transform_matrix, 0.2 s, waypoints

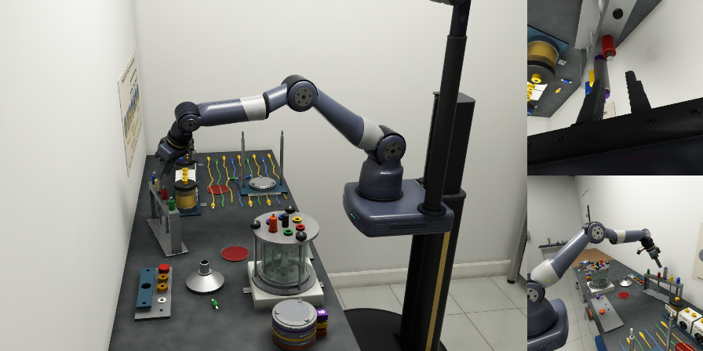R 783 34 1090, 39 -28 -88, 57 82 0, 30. Base. Camera 673 1534 1713, -12 -91 -39, -99 13 0
matrix: -0.719 0.575 0.391 0.783 0.504 0.818 -0.276 0.034 -0.479 -0.002 -0.878 1.090; gripper: 0.030
base: 0.000 0.000 0.000

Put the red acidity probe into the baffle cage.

matrix: -0.719 0.575 0.391 0.784 0.504 0.818 -0.276 0.034 -0.478 -0.002 -0.878 1.086
